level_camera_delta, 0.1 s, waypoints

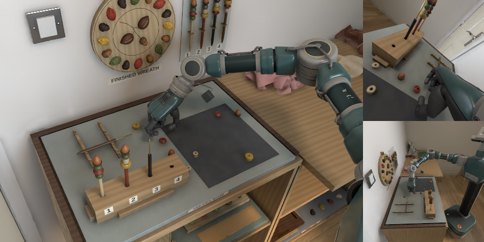R -17 739 763, 0 100 0, -85 0 -52, 20, tips 17 23 106, 17 71 108, 6 43 74, -10 40 66, -22 40 59. Base. Camera 785, 3 67 74, 100 -5 0

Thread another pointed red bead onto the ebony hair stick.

R499526494501499501501t500500500i500499500m500500500r500499499l500500499 B500500500
